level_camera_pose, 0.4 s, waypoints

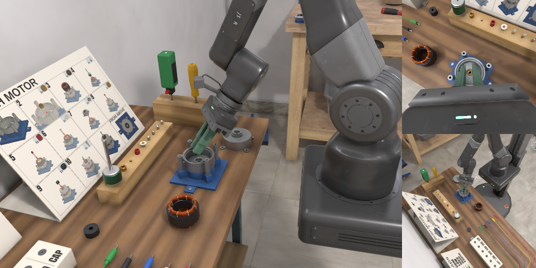R -44 498 755, -58 80 -14, -22 0 98, 15. Camera 579, -4 52 85, 100 7 0
R489624439442580486478500598015

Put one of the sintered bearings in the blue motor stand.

R489626439441580487478500598000
